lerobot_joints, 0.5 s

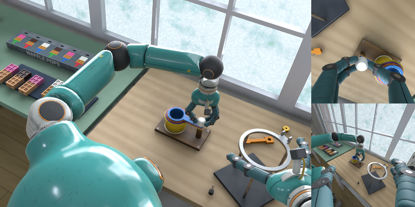R joints 45 69 46 136 -64 89 -75, 294 -226 409, 57 73 -37, 81 -57 11, 126, tips 0 -75 146, 12 74 147, -12 74 147. L joints 93 43 -64 89 -91 96 -163, 501 80 100, 1 -1 -100, -67 75 -1, 22, tips 0 19 144, 12 -19 146, -12 -20 147. Torso joints 469. Base. Camera -198 -360 988, 51 48 -71, 72 -69 5
{"right_j1.pos": 45.3, "right_j2.pos": 68.9, "right_j3.pos": 45.8, "right_j4.pos": 135.5, "right_j5.pos": -63.9, "right_j6.pos": 89.2, "right_j7.pos": -74.9, "right_grip.pos": 100, "right_thumb_x.pos": 0.0, "right_thumb_y.pos": -74.9, "right_thumb_z.pos": 145.6, "right_index_x.pos": 11.5, "right_index_y.pos": 73.6, "right_index_z.pos": 146.7, "right_middle_x.pos": -11.5, "right_middle_y.pos": 73.6, "right_middle_z.pos": 146.7, "left_j1.pos": 92.9, "left_j2.pos": 42.8, "left_j3.pos": -63.8, "left_j4.pos": 89.0, "left_j5.pos": -91.2, "left_j6.pos": 96.3, "left_j7.pos": -162.9, "left_grip.pos": 17, "left_thumb_x.pos": 0.0, "left_thumb_y.pos": 18.8, "left_thumb_z.pos": 144.5, "left_index_x.pos": 11.5, "left_index_y.pos": -19.4, "left_index_z.pos": 146.3, "left_middle_x.pos": -11.5, "left_middle_y.pos": -20.5, "left_middle_z.pos": 146.7, "t1.pos": 468.8, "forward.pos": 0.0, "left.pos": 0.0, "turn_left.pos": 0.0}

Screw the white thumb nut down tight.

{"right_j1.pos": 45.3, "right_j2.pos": 68.9, "right_j3.pos": 45.8, "right_j4.pos": 135.5, "right_j5.pos": -63.9, "right_j6.pos": 89.2, "right_j7.pos": -74.9, "right_grip.pos": 100, "right_thumb_x.pos": 0.0, "right_thumb_y.pos": -74.9, "right_thumb_z.pos": 145.6, "right_index_x.pos": 11.5, "right_index_y.pos": 73.6, "right_index_z.pos": 146.8, "right_middle_x.pos": -11.5, "right_middle_y.pos": 73.6, "right_middle_z.pos": 146.8, "left_j1.pos": 92.9, "left_j2.pos": 42.4, "left_j3.pos": -63.5, "left_j4.pos": 88.7, "left_j5.pos": -91.4, "left_j6.pos": 96.7, "left_j7.pos": -108.7, "left_grip.pos": 24, "left_thumb_x.pos": 0.0, "left_thumb_y.pos": 22.8, "left_thumb_z.pos": 144.5, "left_index_x.pos": 11.5, "left_index_y.pos": -23.9, "left_index_z.pos": 146.5, "left_middle_x.pos": -11.5, "left_middle_y.pos": -24.4, "left_middle_z.pos": 146.8, "t1.pos": 468.8, "forward.pos": 0.0, "left.pos": 0.1, "turn_left.pos": 0.0}
